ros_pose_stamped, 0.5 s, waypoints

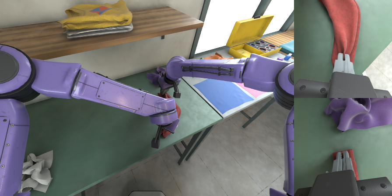R 621 -89 26, 29 14 -95, 42 -91 -1, 4. L 408 -82 27, 29 -18 -94, -54 -84 0, 4. Base. Head 0 48. Camera 129 0 519, 67 0 -74, 0 -100 0
right_pose: {position: {x: 0.6206, y: -0.0895, z: 0.0264}, orientation: {x: -0.963, y: -0.214, z: -0.159, w: 0.038}}
right_gripper: {position: 0.0038}
left_pose: {position: {x: 0.4083, y: -0.0819, z: 0.0267}, orientation: {x: 0.944, y: -0.280, z: 0.167, w: 0.047}}
left_gripper: {position: 0.0035}
base: {forward: 0.0000, left: 0.0000, turn_left: 0.000}
head: {pan: 0.000, tilt: 0.837}

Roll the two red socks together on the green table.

right_gripper: {position: 0.0128}
left_gripper: {position: 0.0185}
base: {forward: -0.0001, left: 0.0000, turn_left: 0.000}
